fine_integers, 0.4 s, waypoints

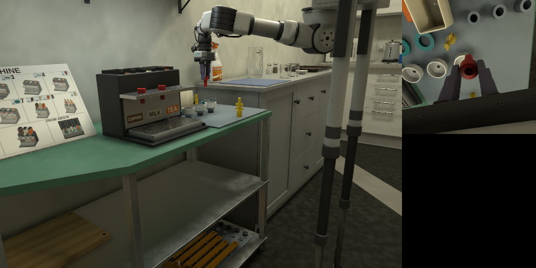R 762 15 976, -1 0 -100, 1 -100 0, 27. Base. Camera -147 1172 1103, 61 -74 -27, -78 -63 -3
76156,1463,97627,31393,145,-99,2681,0,0,0

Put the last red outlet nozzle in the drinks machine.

69670,16247,101775,31382,138,-110,0,-5,7,0
